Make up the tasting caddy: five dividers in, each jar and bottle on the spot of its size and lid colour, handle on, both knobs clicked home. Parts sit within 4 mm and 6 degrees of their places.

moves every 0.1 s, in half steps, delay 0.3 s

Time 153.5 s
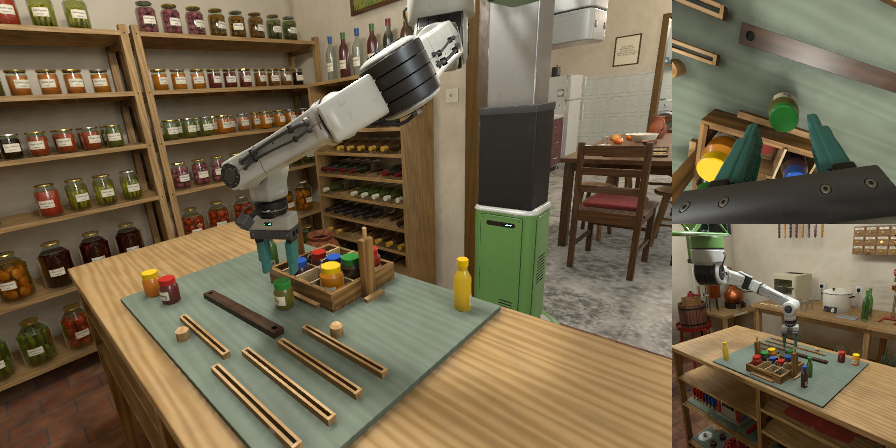C517 R465587442500600500404500530053e528496399

R500520502500500500460
R498506500500500500460
hold
R500498500500500500460
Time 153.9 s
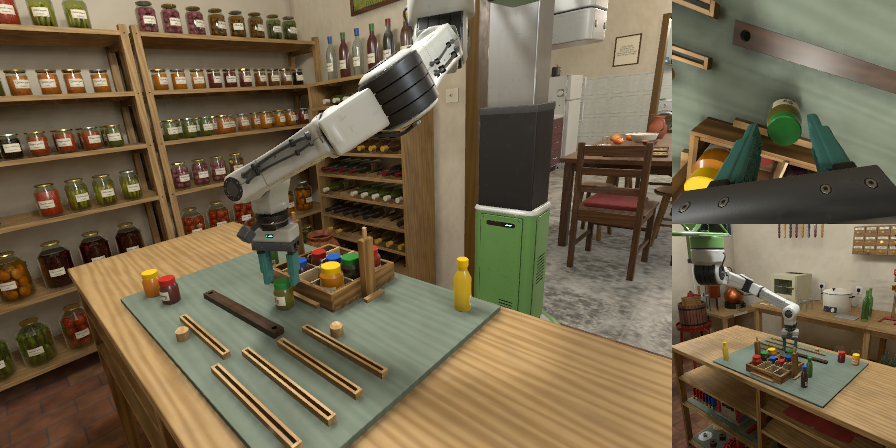C517 R465594442500600500405500530053e527500400

R500498500500500500463
hold
hold
hold
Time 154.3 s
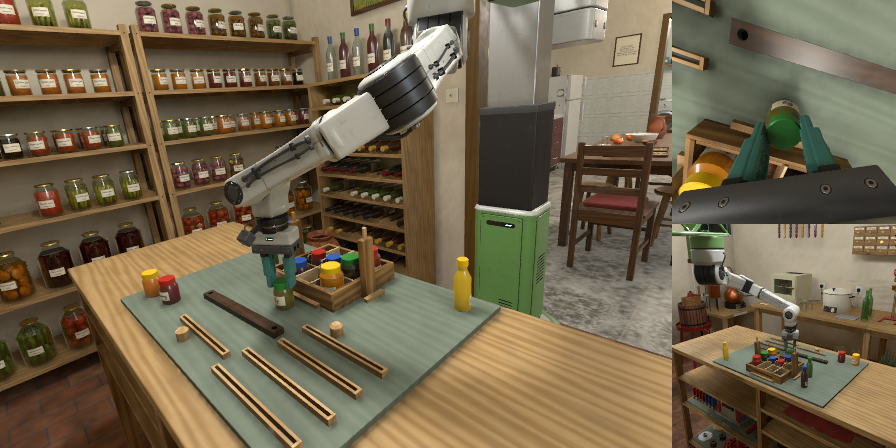C517 R465595442500600500405500530036e527500401

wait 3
R502496500
R502480500
R503458503
R508430515500496500500e503458487
R519412528500490500500e503444485
R533414550500476500500
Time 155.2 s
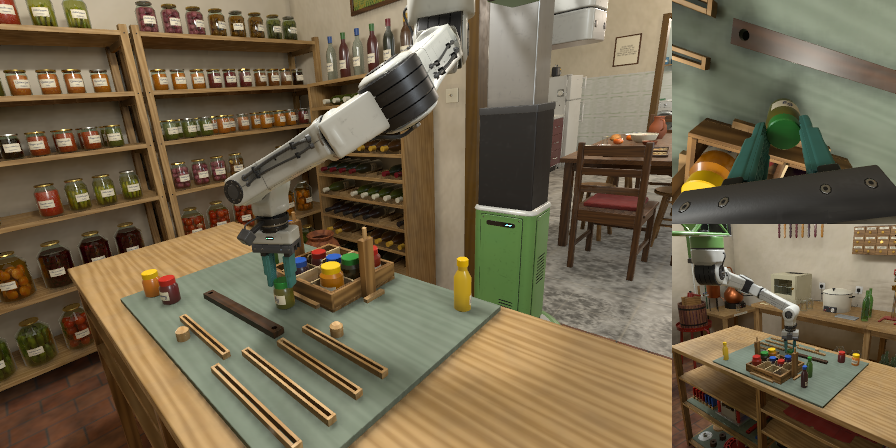C517 R465592442500600500405500530036e528498400

R547428567500462500500
R554450578500448500500
R557466581500438498500
R556480585501432498500e479522513
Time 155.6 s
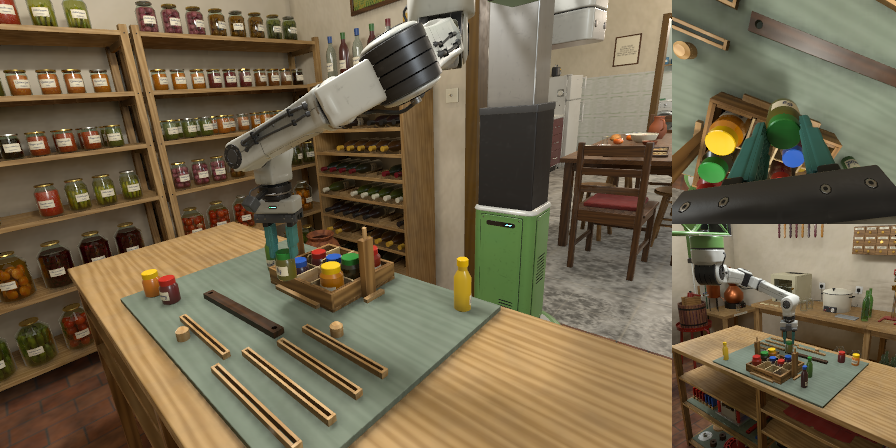C517 R471575450499600500402499518036e528489397

R557490583502430500500e478530518
R560498586500432500500
R558506587500436500500
R553522582500448500500
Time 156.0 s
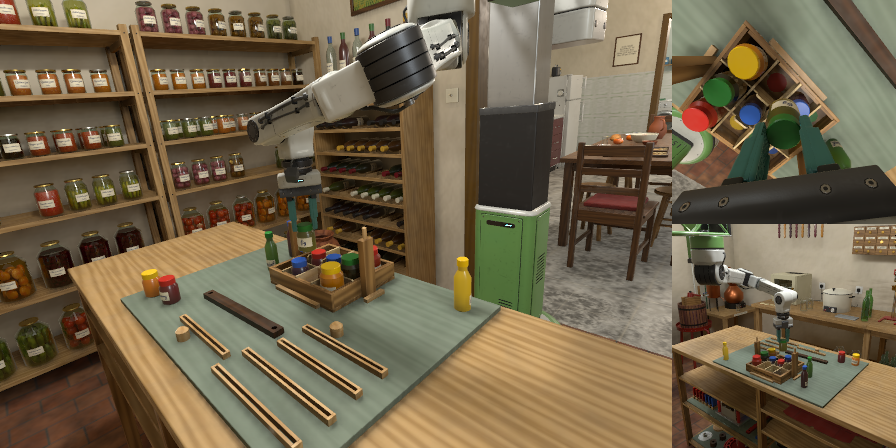C517 R482569467500600500404500473036e525493400

R545536565500464498500
R528540541501482498500
R512536516
R503520503
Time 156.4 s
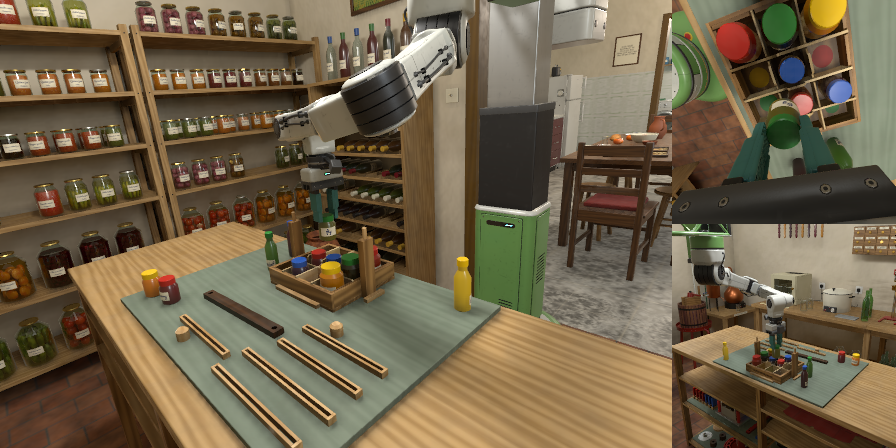C517 R494572485500600499423499436036e519506408

hold
hold
hold
R500506500499500502500
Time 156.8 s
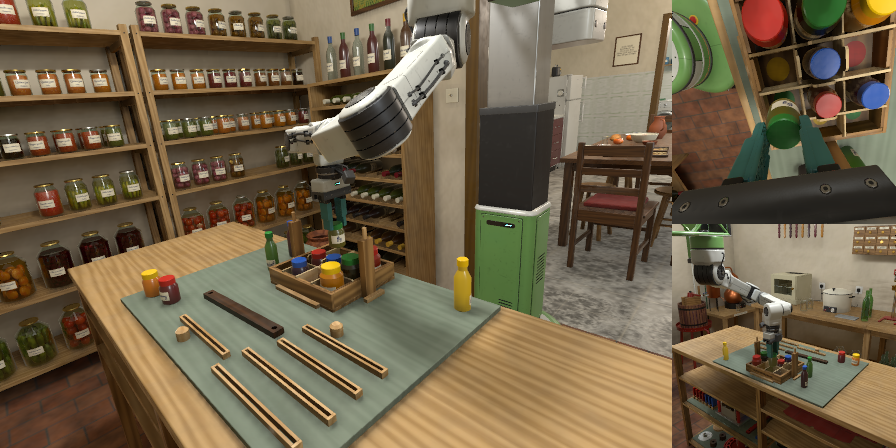C517 R497578488501600500426500433036e519510409

R499514502499500504500
R499526502
R500534500e503510503
R502538500
R500538500
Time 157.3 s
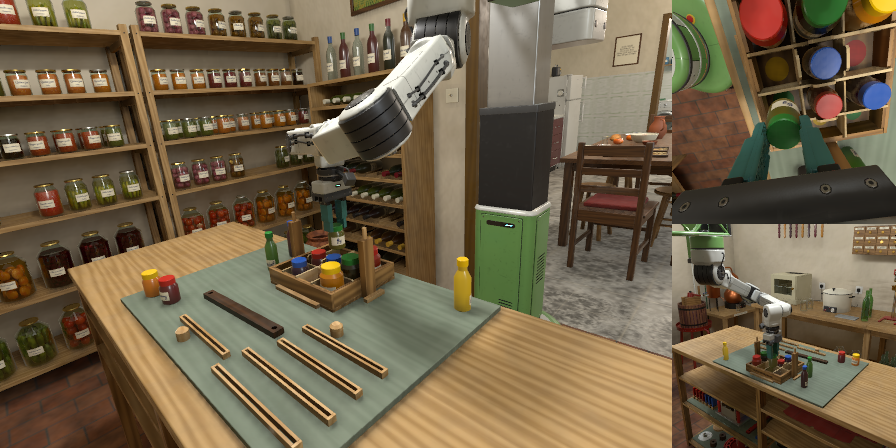C517 R496580488499600500426499433036e519512410

R500534500
R500528500
R500520502
R500512500
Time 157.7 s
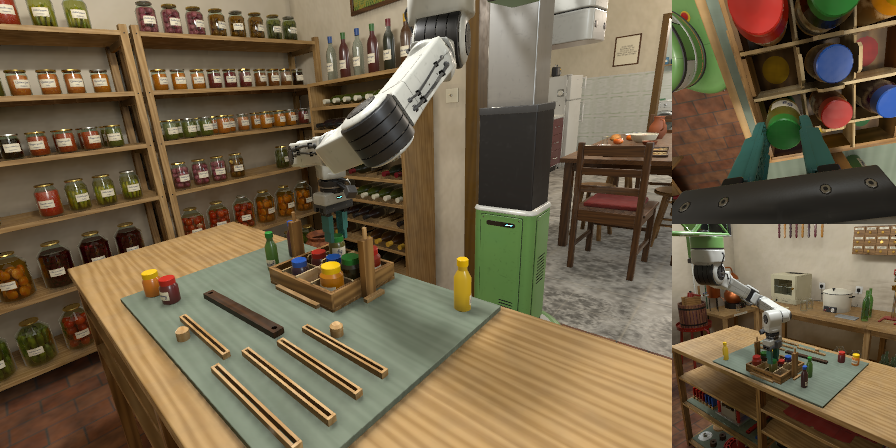C517 R496589488499600500426499433036e520515411

R500506500
R500502500500500500510
R502502500500500500509
hold
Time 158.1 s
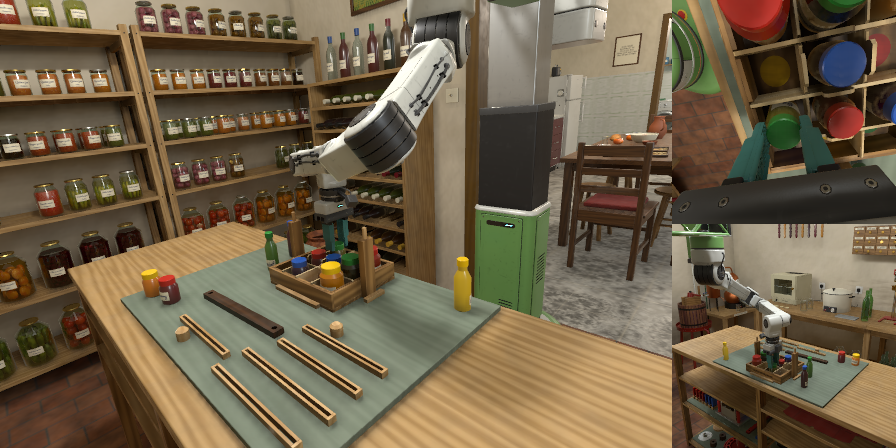C517 R496593488499600500426499433036e521516411

hold
hold
hold
hold
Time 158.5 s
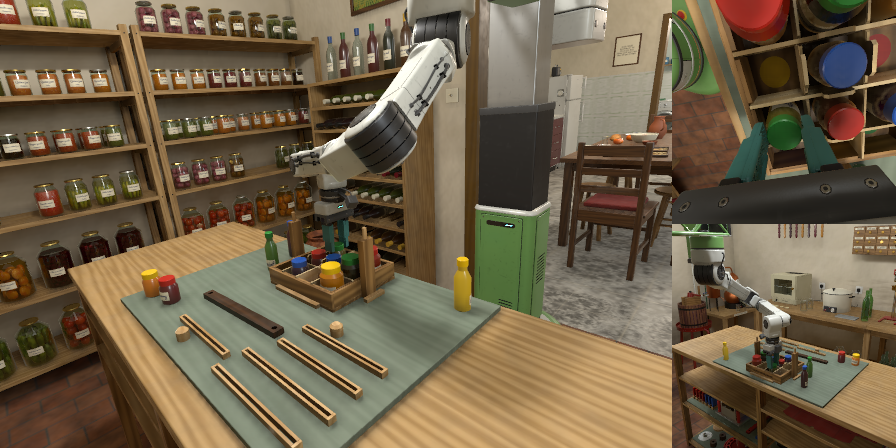C517 R497593488499600499426499433046e521517411

hold
R500480500
R498458500
R494430501
R486410503500500500492e476458493
R468404506e463452501
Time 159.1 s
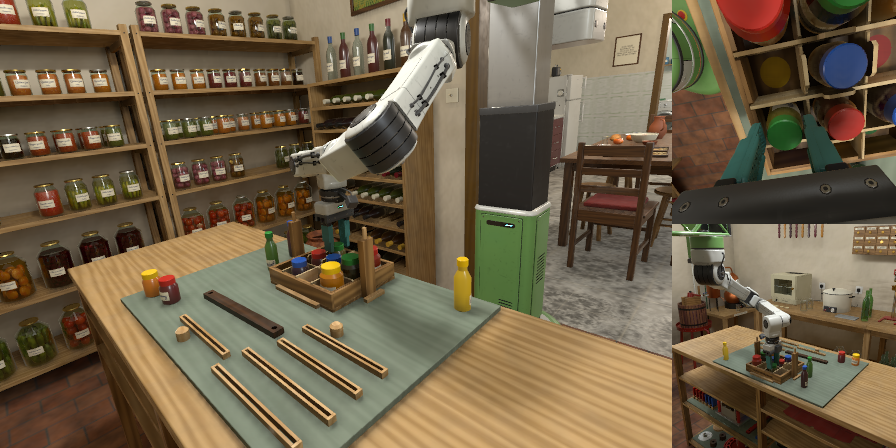C517 R496590488499600500426499433045e521515410

R449410510e457454508
R427426513e451460518
R411442515e447464527
R401464518e447474535
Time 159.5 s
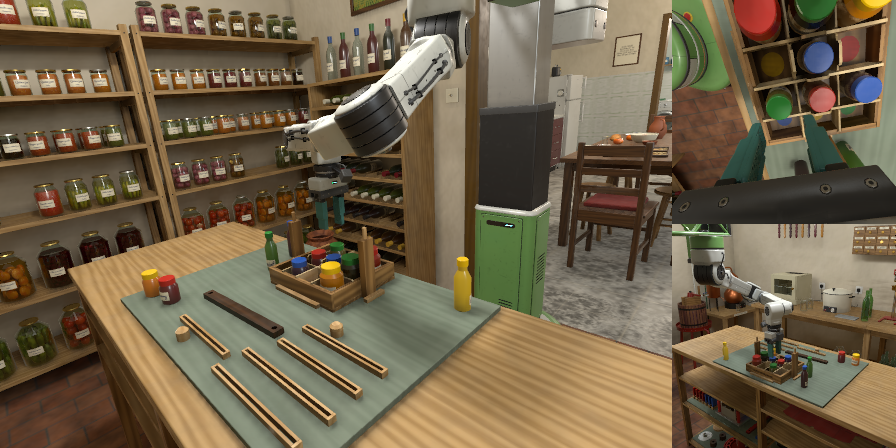C517 R492572489499600500426499433045e514506410

R396480521502498500500e450482539
R394500519
R397516518500500500500
R417540514
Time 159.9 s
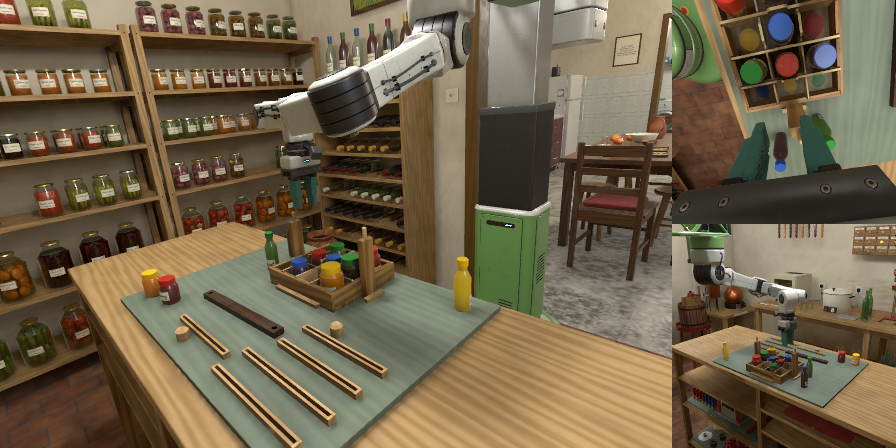C517 R473561492499600500426499433037e503500417

R441558510
R468558506
R486544501
R496522501
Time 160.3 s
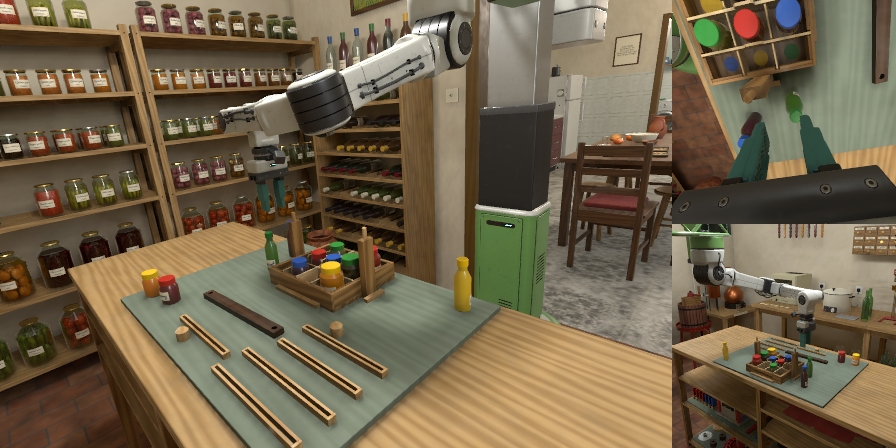C517 R453567496500600500426500432037e496503427

R500508500
hold
R502500500
hold
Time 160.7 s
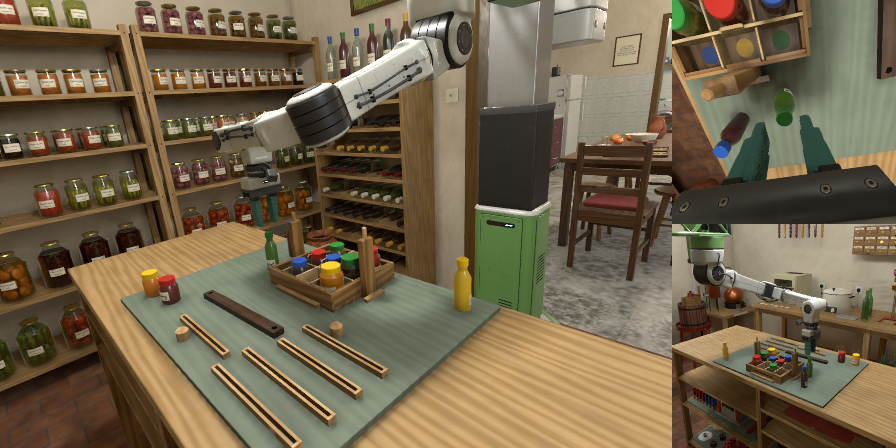C517 R450574497500600500426500432037e496506428

hold
R500516498e502502500
R501532496501500498500e503510503
R501540498
R502534500
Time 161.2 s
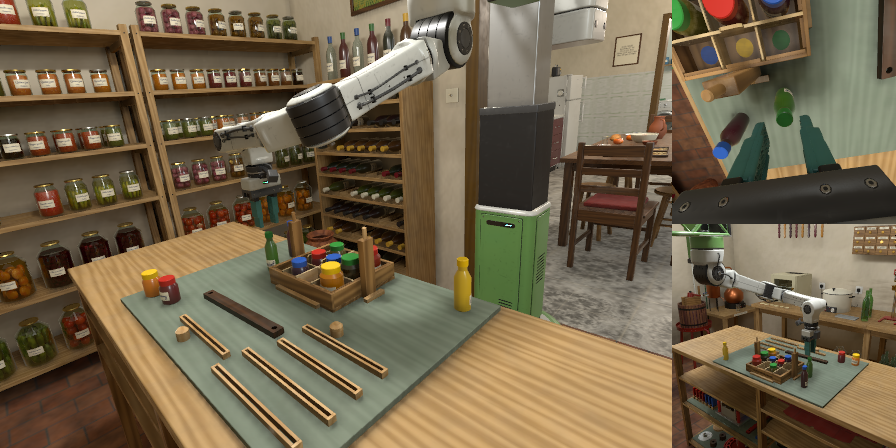C517 R450575496500600500426500432037e496506428

R500520502
hold
R500500500
R500500500500500500463
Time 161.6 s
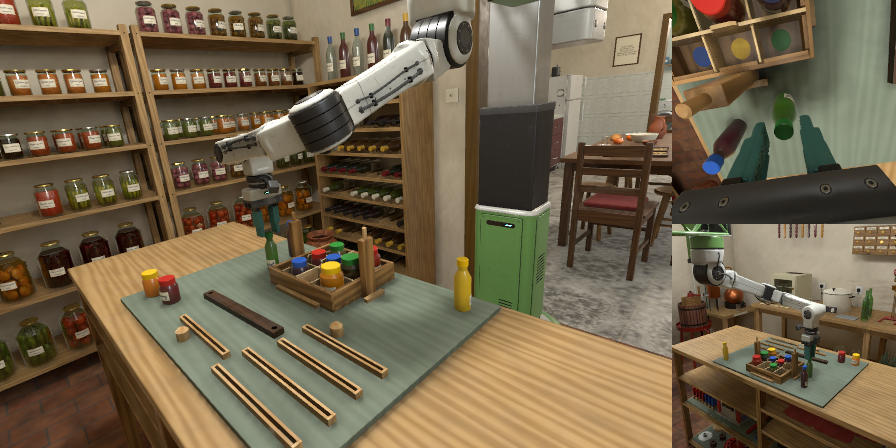C517 R450582496501600500426501432037e497509429

hold
hold
hold
hold
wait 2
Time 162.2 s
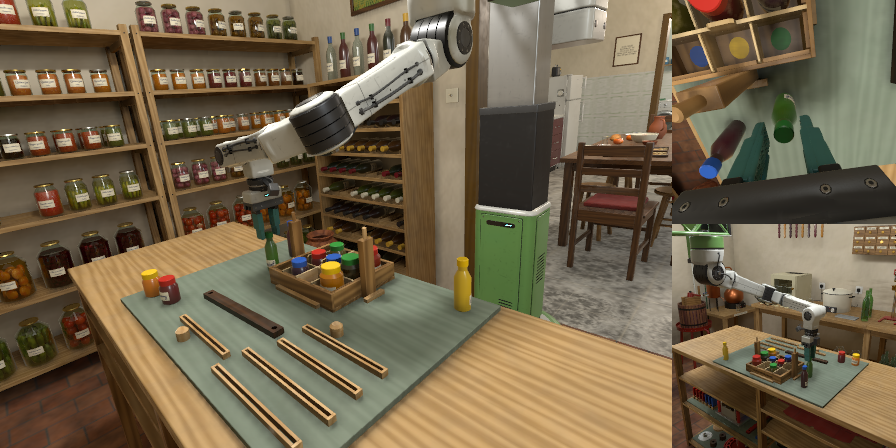C517 R450583496501600501426501432035e497509429

hold
R500496500
R500484500
R501464498
R506440492
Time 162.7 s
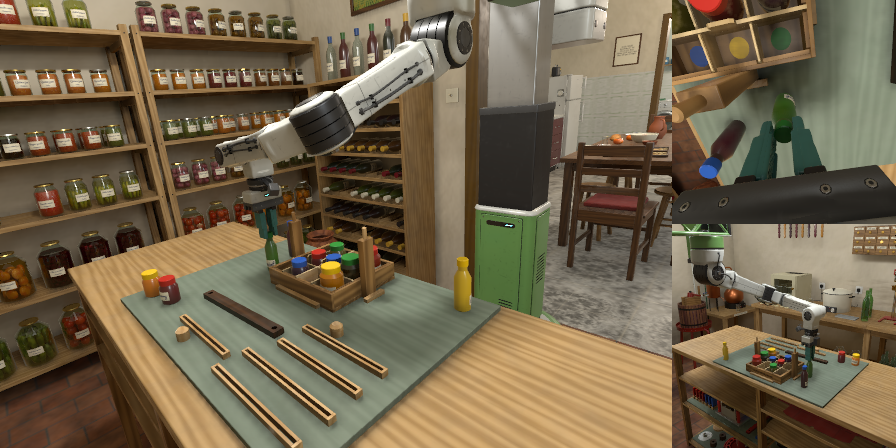C517 R450583496501600500426501432021e497509429

R511420485e502458473
R522418470e513454460
R534428453e529458448
R545448438
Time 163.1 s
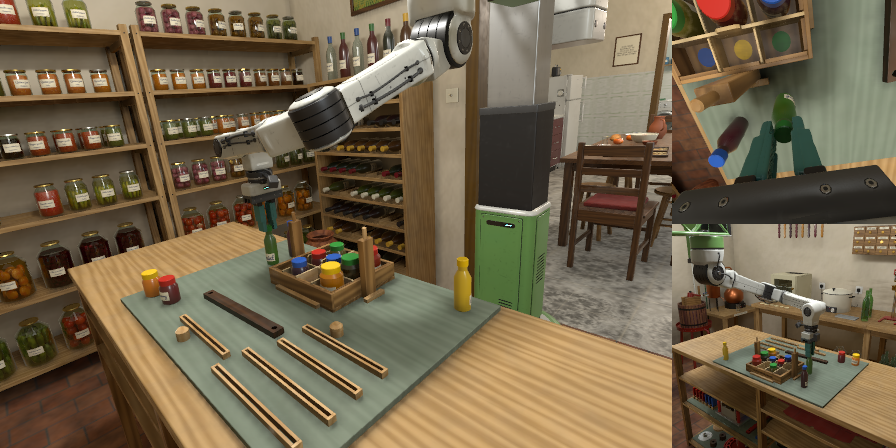C517 R451574495501600501426501432021e497504426

R549472431
R543500438
R532520455
R517530477
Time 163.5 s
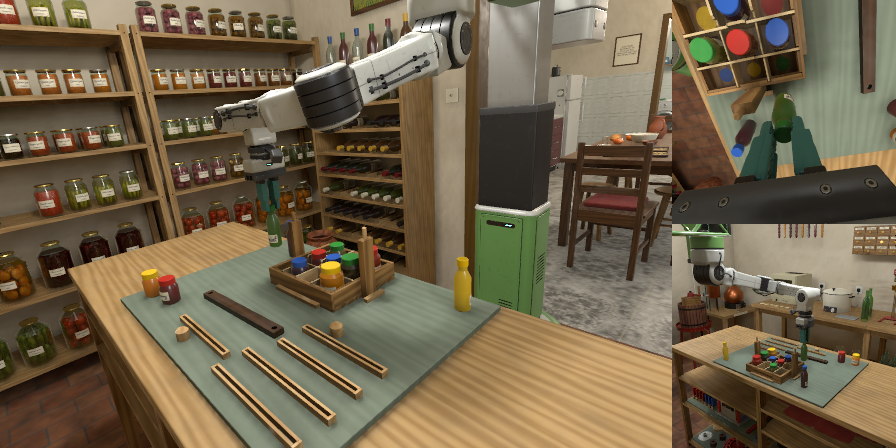C517 R459560484500600501426501432021e506498413

R506528492
R500516498
hold
hold
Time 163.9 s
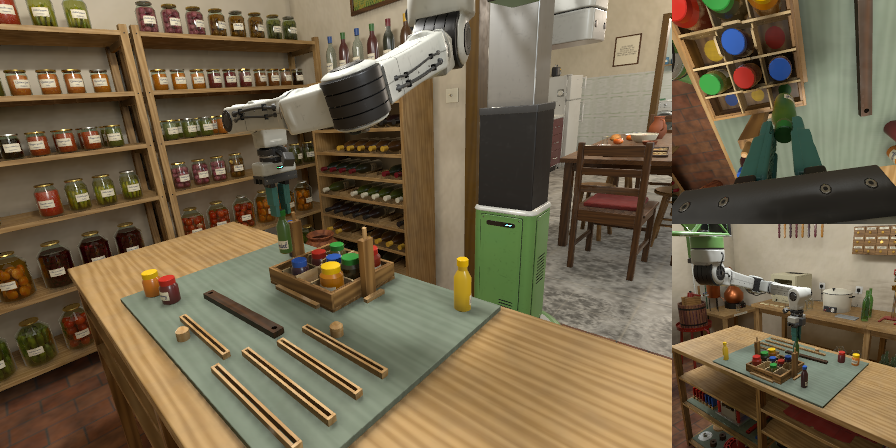C517 R464565476501600501426501432021e513501409

hold
R502506500500500502500
R501514498
R501524498e504508501
R500532500e501510504
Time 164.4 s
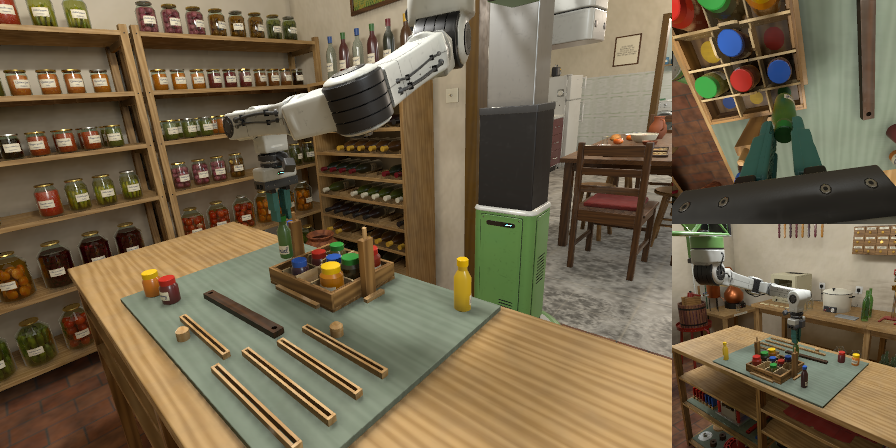C517 R464566476501600501426501432021e513501409

R500538500
R500540500
R500534500
R502528501
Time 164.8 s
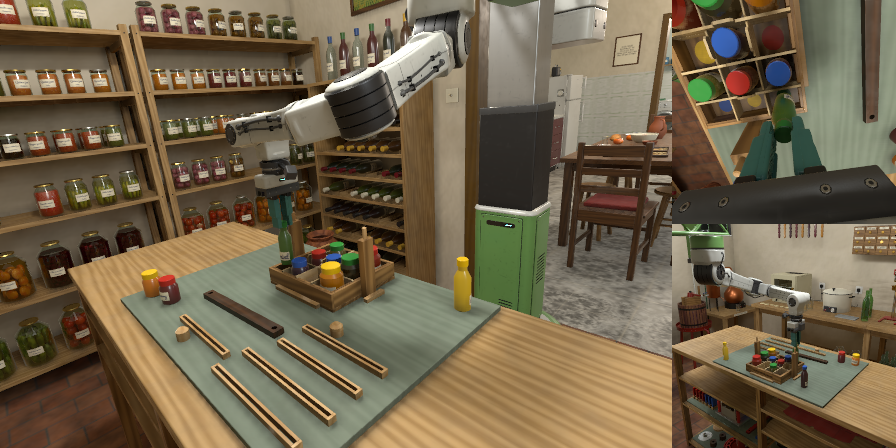C517 R465572476500600501426500432021e514504410

R500520500
R500512500
R500506500
R500502500500500500510
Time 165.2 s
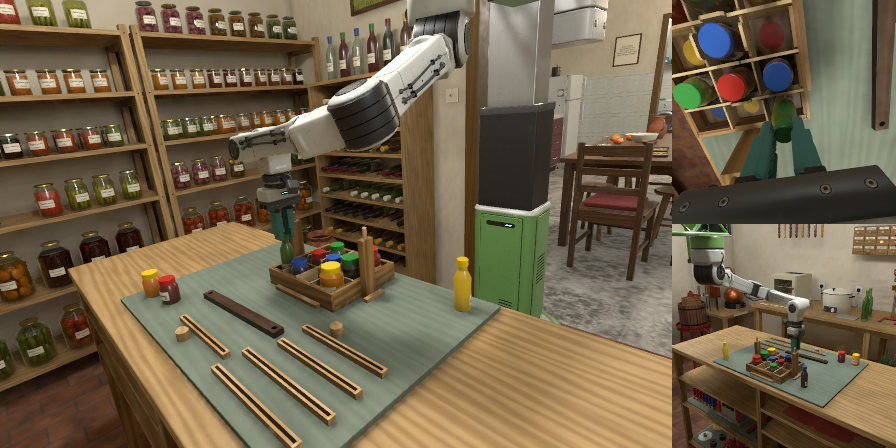C517 R465579476500600501426500432021e515508411

R500500500500500500508
hold
hold
hold
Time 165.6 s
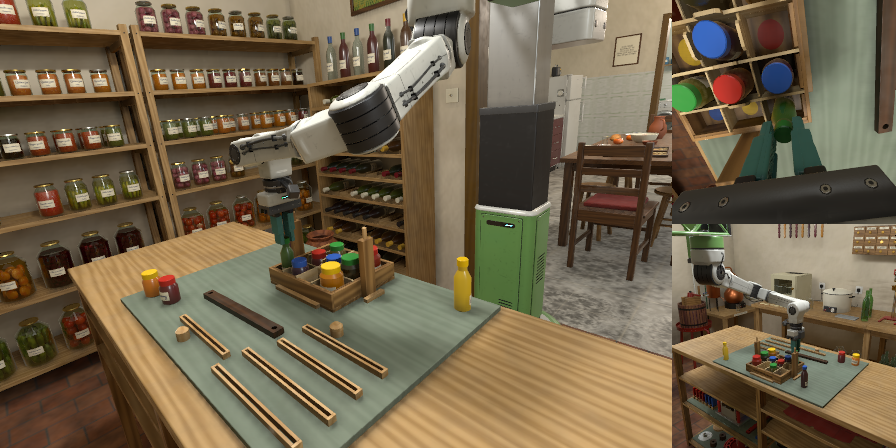C517 R465581476500600501426501432021e515508411

hold
hold
hold
R500496500
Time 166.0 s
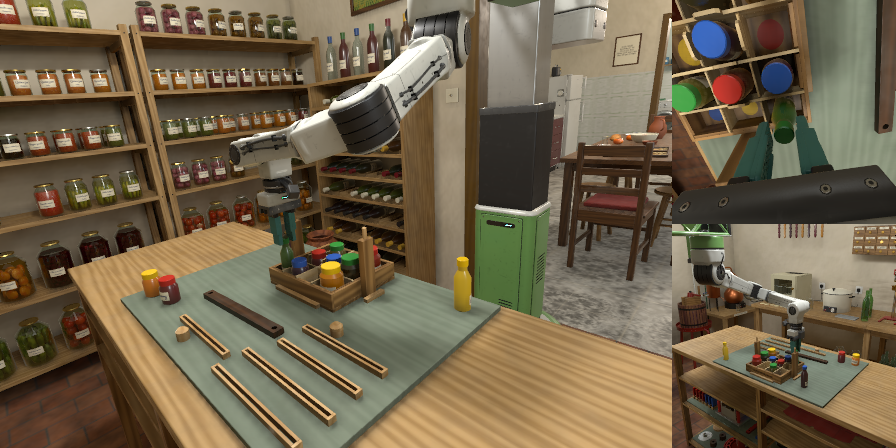C517 R465581476500600501426500432029e515508411

R500482500
R504464499500500500508
R520446491e509468479
R540438478
R565444464
R584460455
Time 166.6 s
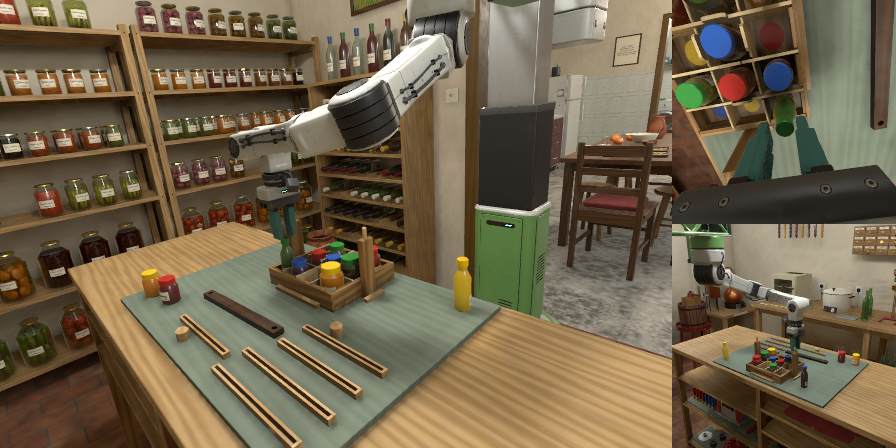C517 R466574475500600501426500432029e516505409

R593474451e589478450
R595482450e596476454
R597486450
R597490448
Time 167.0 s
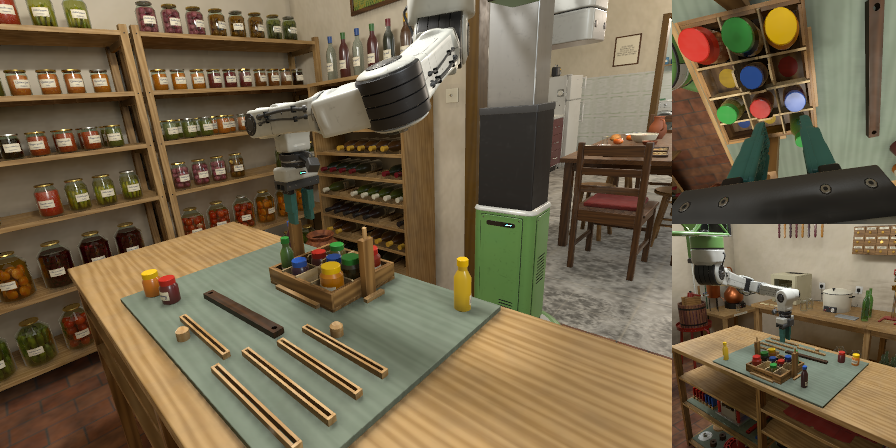C517 R482565466499600501426500432037e531499399

R597496448
R597498448
R595498448498500499500e629464488
R595500448e631454497
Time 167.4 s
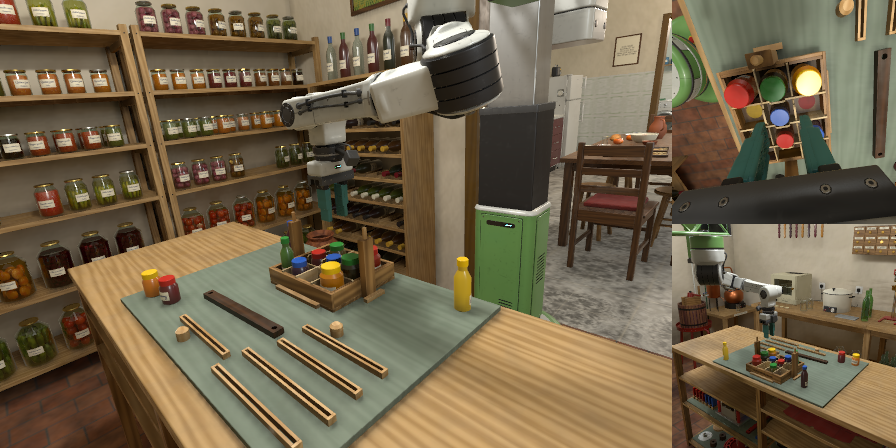C517 R503563455499600501426500432037e555495391

R597502450e650476517
R597502450e672504541
R597506448e678512564
R595510448e668508581
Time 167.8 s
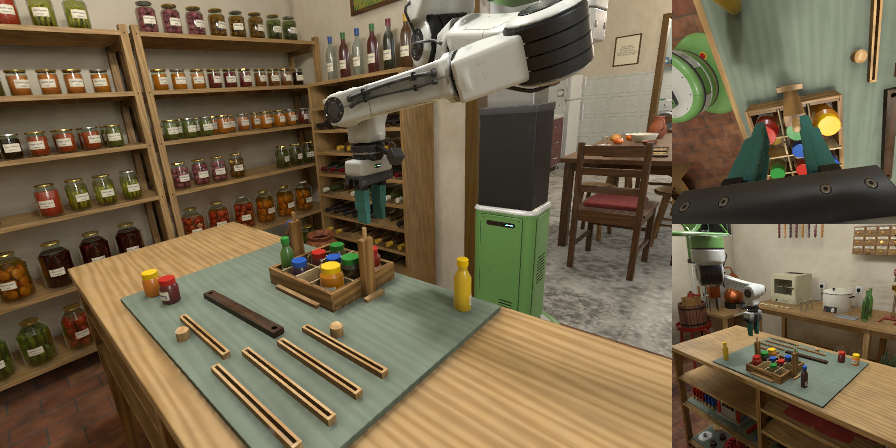C517 R523563444500600500426500432037e585488391

R595514448e649492590
R593520451
R586530455
R573536460
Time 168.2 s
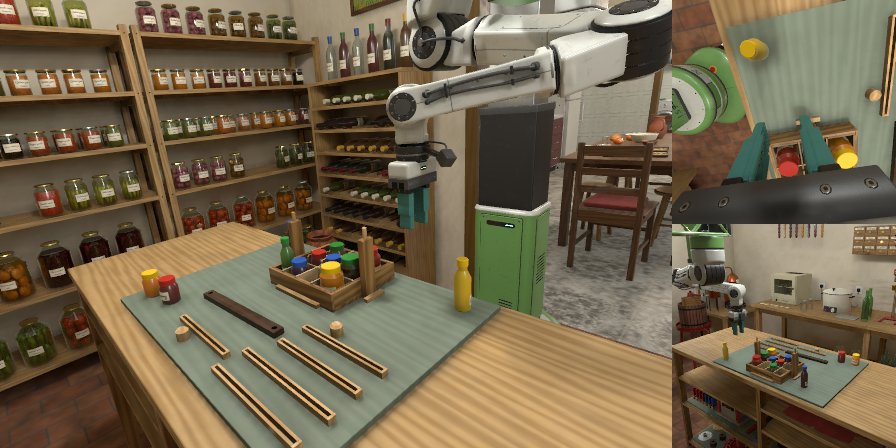C517 R543565433500600500426500432037e620489408

R549536474
R526532488
R507520496
hold
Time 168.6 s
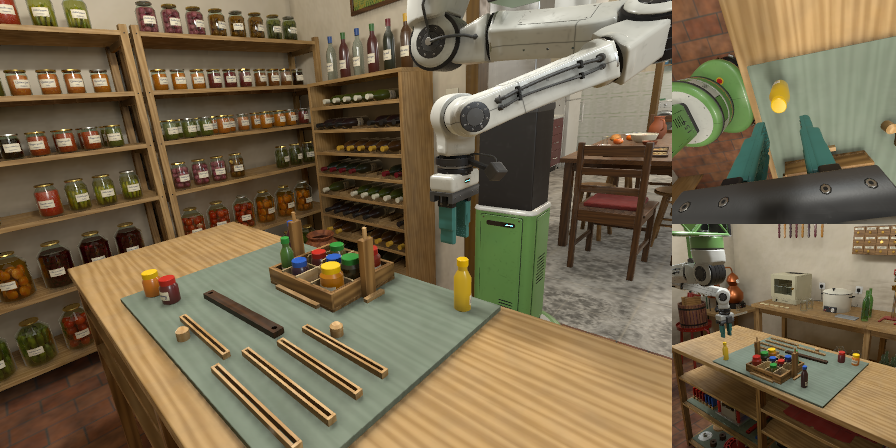C517 R559572425500600500426500432037e636483421

hold
hold
R500516498
R499532496
R498538499
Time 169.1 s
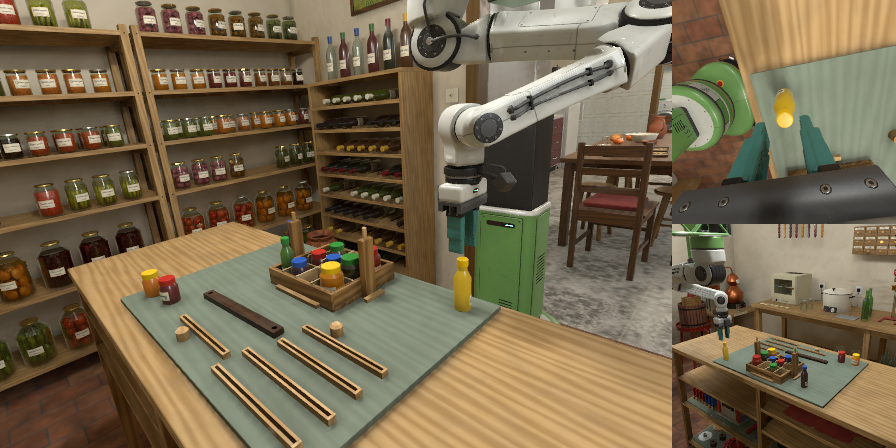C517 R560575424500600500426500432037e636484422

R500532500
R500520500
hold
R500500500
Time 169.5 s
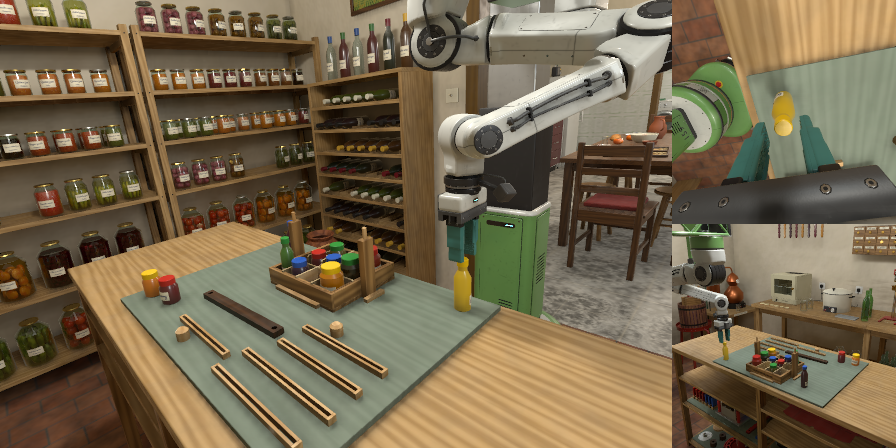C517 R560581424500600500426500432037e635489421

R500498500500500500463
hold
R500500500
hold
hold
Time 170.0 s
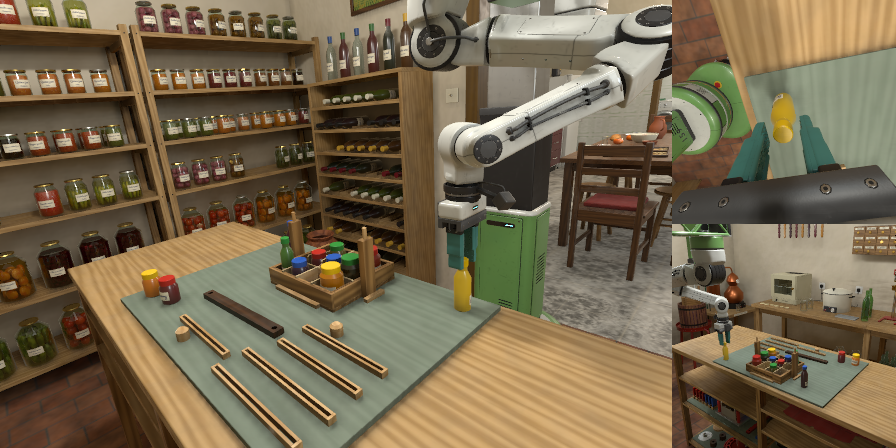C517 R560583424500600500426500432037e635490421

hold
R500496500
R500482500
R494462499
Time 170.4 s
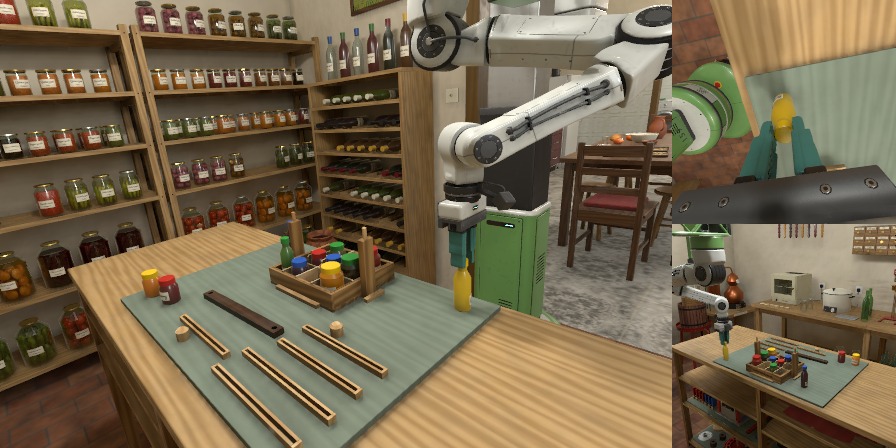C517 R560583424500600500426500432021e635490421

R473440498
R450428498
R425432497
R410446501
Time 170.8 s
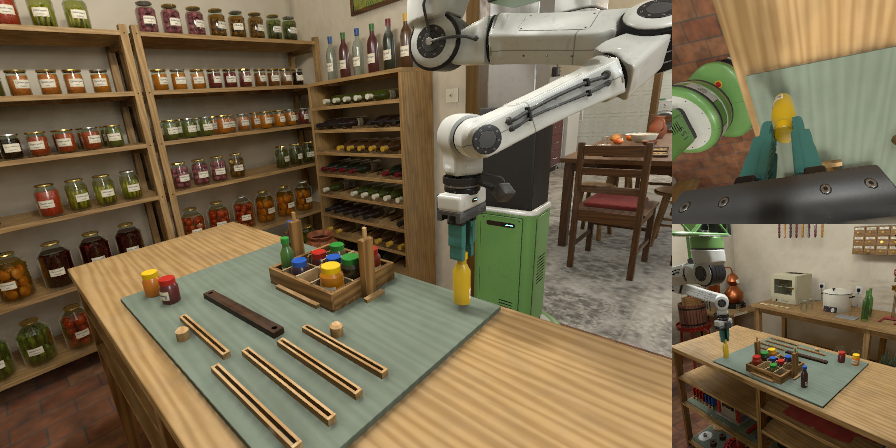C517 R557575424500600500426500432021e634486419

R401460505
R398468510
R395476517
R395480525
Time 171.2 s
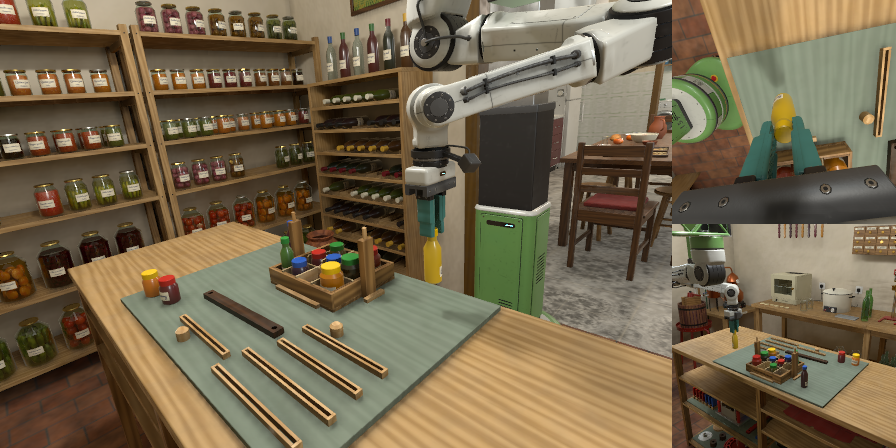C517 R539563424500600500426500432021e618486405

R399484535
R401486540
R405490550
R412490560
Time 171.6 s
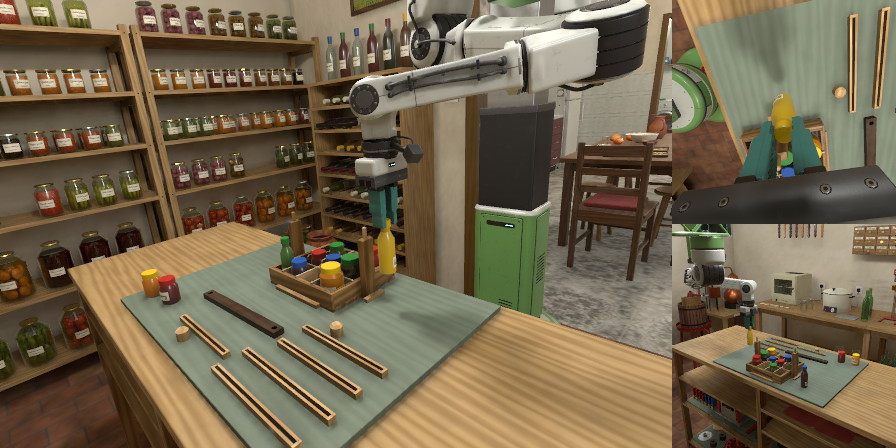C517 R517559429500600500426500432021e591491393

R418492569
R424494576
R432496584e377514517
R439496589e379512527
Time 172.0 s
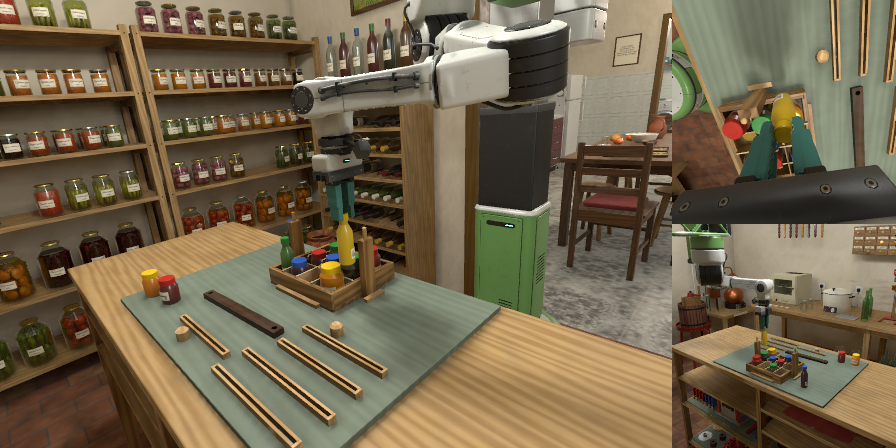C517 R498557441500600500426500432021e563496391

R446498593e383514536
R454500598e389518543
R460504600e395520550
R466510599e402520556
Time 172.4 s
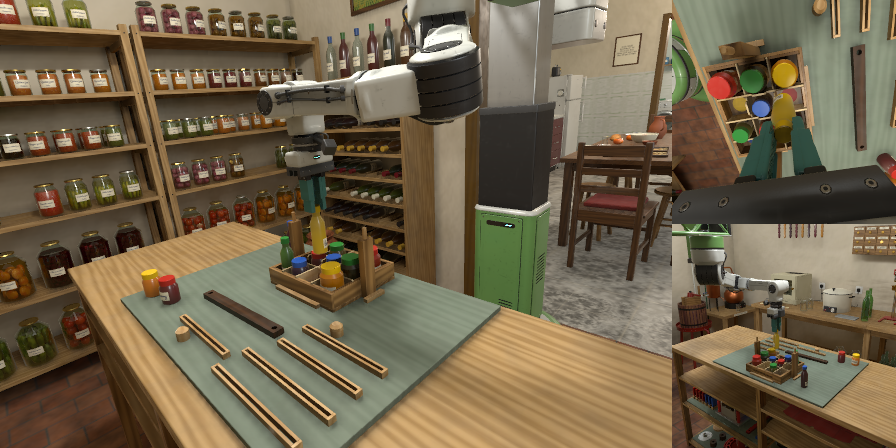C517 R485557460500600500426500432021e537499396

R474522590
R481532576
R490536546
R496534519
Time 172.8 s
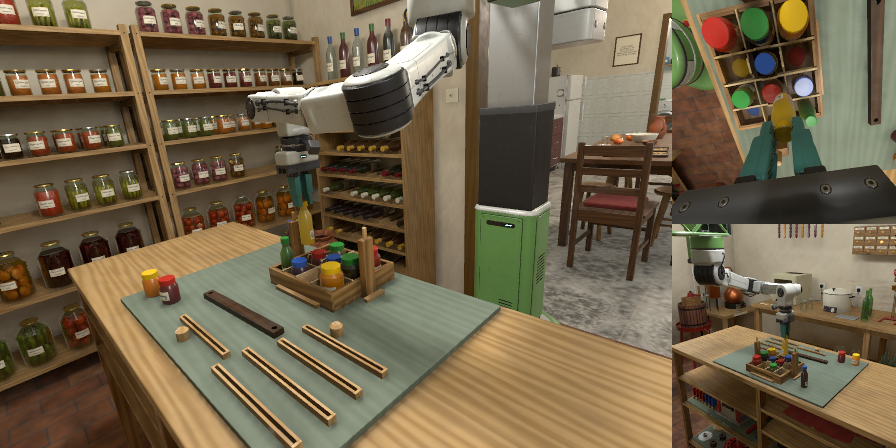C517 R477559480500600500426500432021e516503408

R501520504
hold
hold
hold
